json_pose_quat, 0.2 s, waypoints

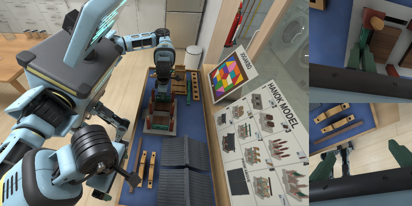R 402 -363 1030, 0 0 -100, -1 -100 0, 110. L 438 135 877, 3 0 -100, 14 -99 0, 7. Base. Camera 549 -438 1506, -18 62 -76, 96 27 -1
{"right": {"position": [0.402, -0.363, 1.030], "rotation": [0.002, -1.000, 0.005, -0.001], "gripper": 0.110}, "left": {"position": [0.438, 0.135, 0.877], "rotation": [0.001, 0.997, 0.072, 0.014], "gripper": 0.007}, "base": [0.000, 0.000, 0.000]}

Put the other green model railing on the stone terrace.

{"right": {"position": [0.402, -0.363, 1.029], "rotation": [0.009, -1.000, 0.009, 0.001]}, "left": {"position": [0.438, 0.135, 0.873], "rotation": [0.004, 0.997, 0.070, 0.009], "gripper": 0.000}}
